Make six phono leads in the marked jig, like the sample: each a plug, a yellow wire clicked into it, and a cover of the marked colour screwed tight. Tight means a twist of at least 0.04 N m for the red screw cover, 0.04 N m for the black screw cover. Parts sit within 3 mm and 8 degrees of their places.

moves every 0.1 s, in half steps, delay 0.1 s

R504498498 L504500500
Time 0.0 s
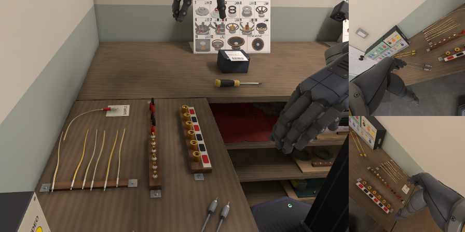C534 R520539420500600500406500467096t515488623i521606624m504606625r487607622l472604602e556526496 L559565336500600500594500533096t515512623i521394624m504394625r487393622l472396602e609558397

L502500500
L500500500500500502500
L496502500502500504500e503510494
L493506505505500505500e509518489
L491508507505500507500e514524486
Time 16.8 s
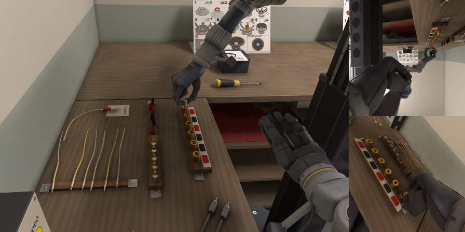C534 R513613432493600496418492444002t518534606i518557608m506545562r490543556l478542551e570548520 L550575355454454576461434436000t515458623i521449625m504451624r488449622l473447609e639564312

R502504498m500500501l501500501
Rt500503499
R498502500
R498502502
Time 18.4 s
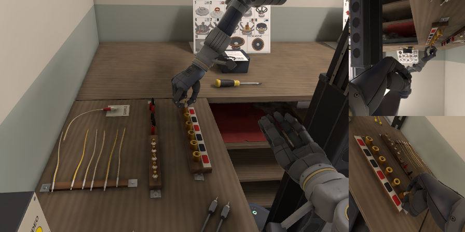C534 R513615432493600496418492444002t517534606i519557608m506544564r490543557l478542552e567546520 L550575355454454576461434436000t515458623i521449625m504451624r488449622l473447609e639564312

Rt500498500i500502500
R500500500t500496500i500503500
Rt500495500i499504500
Ri499507500m500499504r500500502l500500502
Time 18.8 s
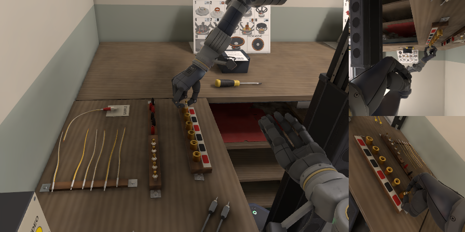C534 R513615432493600496418492444005t517531607i518559608m506544564r490543557l478542552e567546520 L550575355454454576461434436000t515458623i521449625m504451624r488449622l473447609e639564312

Rm500499507r500498506l501498505
Rm500499507r500499504l500499503
Rm500500505r500500503l501497504
Rm500500503r500500502
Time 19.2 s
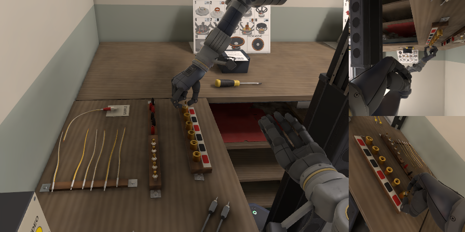C534 R513615432493600496418492444012t517528607i517566608m506543571r490541562l479540555e567546520 L550575355454454576461434436000t515458623i521449625m504451624r488449622l473447609e639564312

Rl501499503
R502496500r500500502
R502484500m500501501r500500502
R500470498r500499501l500501501
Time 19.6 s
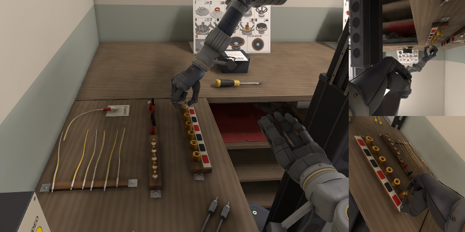C534 R513615432493600496418492444012t517528607i517566608m506543573r490542564l479538559e567546520 L550575355454454576461434436000t515458623i521449625m504451624r488449622l473447609e639564312

R492464487t500501500r500499501
R487462473
R476472451
R465486432i500499499
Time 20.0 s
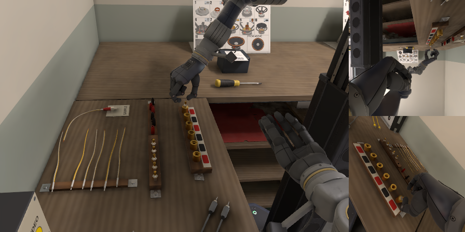C534 R512607430493600496418492444012t517528607i517566608m506544574r490541566l479539560e561544520 L550575355454454576461434436000t515458623i521449625m504451624r488449622l473447609e639564312

R458500419e394570441
R453508413500498500500e396566426
R454514409e411562418
R457516411e425554415
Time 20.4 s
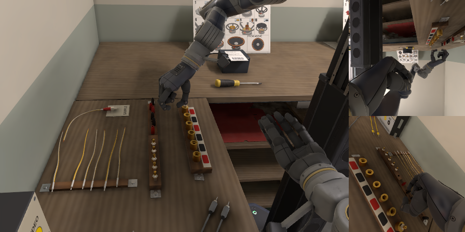C534 R503607413494600496418493443011t517529607i517566608m506544574r490541566l479539560e539558508 L550575355454454576461434436000t515458623i521449625m504451624r488449622l473447609e639564312

R459516416500498502500e437540419
R464516424e447528428
R470514437498498502500
R476510453
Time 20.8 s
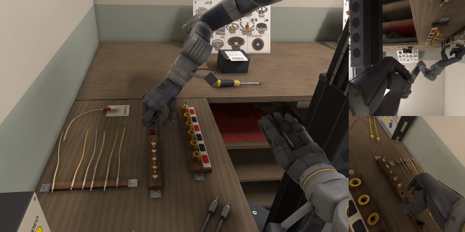C534 R493610394494600496419493442011t517529607i517566608m506544574r490541566l479539560e524568490 L550575355454454576461434436000t515458623i521449625m504451624r488449622l473447609e639564312

R487504475
R497500494
hold
R502498502
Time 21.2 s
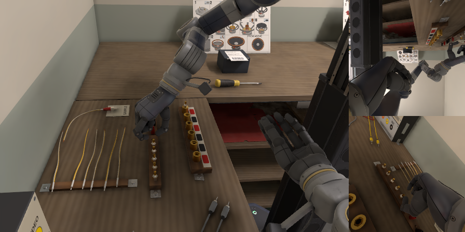C534 R490612387494600496419493442011t517529607i517566608m506544574r490541566l479539560e521569484 L550575355454454576461434436000t515458623i521449625m504451624r488449622l473447609e639564312

hold
hold
R500516502
R502532502
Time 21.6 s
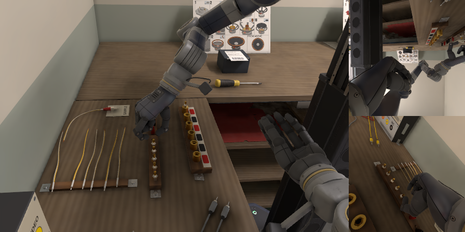C534 R490612387494600495419492442011t517529607i517566608m506544574r490541566l479539560e521569484 L550575355454454576461434436000t515458623i521449625m504451624r488449622l473447609e639564312

R502534502
R502530500
R500520500
R502512500
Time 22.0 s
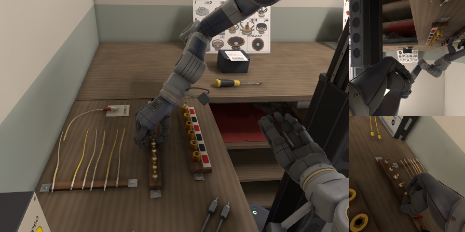C534 R490620387494600495419492442011t517529607i517566608m506544574r490541566l479539560e524572484 L550575355454454576461434436000t515458623i521449625m504451624r488449622l473447609e639564312

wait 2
Rt500499501
hold
Rt500503501i500496500
R500502502t501504501i501495500
